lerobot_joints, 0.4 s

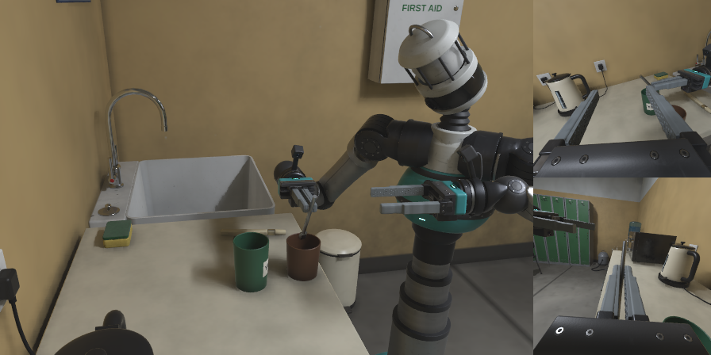R joints -18 34 32 137 -77 46 -40, 366 -189 200, 73 68 6, 68 -73 1, 7. L joints 68 58 -63 142 35 -29 -133, 379 -33 262, 53 -84 -7, -85 -53 -9, 80. Torso joints 228. Camera 1112 205 598, -77 -52 -37, -56 83 1
{"right_j1.pos": -17.7, "right_j2.pos": 34.2, "right_j3.pos": 32.0, "right_j4.pos": 137.0, "right_j5.pos": -77.3, "right_j6.pos": 46.2, "right_j7.pos": -40.4, "right_grip.pos": 8, "left_j1.pos": 67.8, "left_j2.pos": 58.0, "left_j3.pos": -63.4, "left_j4.pos": 141.6, "left_j5.pos": 34.9, "left_j6.pos": -28.8, "left_j7.pos": -133.5, "left_grip.pos": 100, "t1.pos": 228.1}

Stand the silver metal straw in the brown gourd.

{"right_j1.pos": -23.2, "right_j2.pos": 24.9, "right_j3.pos": 31.5, "right_j4.pos": 132.0, "right_j5.pos": -71.9, "right_j6.pos": 51.4, "right_j7.pos": -57.8, "right_grip.pos": 0, "left_j1.pos": 67.8, "left_j2.pos": 58.0, "left_j3.pos": -63.4, "left_j4.pos": 141.6, "left_j5.pos": 34.9, "left_j6.pos": -28.8, "left_j7.pos": -133.5, "left_grip.pos": 100, "t1.pos": 228.1}
